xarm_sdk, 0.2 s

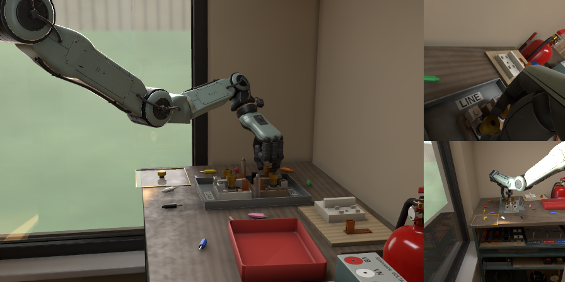R 721 273 77, 0 -1 -100, 45 -90 1, 17, tips 19 31 148, 20 80 150, 8 52 89, -13 48 80. Base. Camera 219 -1144 500, 22 95 -22, 97 -23 0
arm.set_servo_cartesian([720.5, 272.5, 77.5, 179.6, 0.0, 26.5])
arm.set_gripper_position(122)
arm.move_thumb(18.9, 30.7, 148.4)
arm.move_index(20.2, 80.4, 149.7)
arm.move_middle(8.4, 52.2, 89.2)
arm.move_ring(-13.2, 48.4, 79.7)
base.move(0.0, 0.0, 0.0)

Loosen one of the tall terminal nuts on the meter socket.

arm.set_servo_cartesian([720.2, 271.7, 78.0, 179.6, 0.1, 26.6])
arm.set_gripper_position(126)
arm.move_thumb(19.2, 30.7, 148.5)
arm.move_index(19.6, 81.7, 149.6)
arm.move_middle(8.2, 52.5, 89.1)
arm.move_ring(-13.2, 48.4, 79.8)
base.move(0.1, 0.0, 0.0)
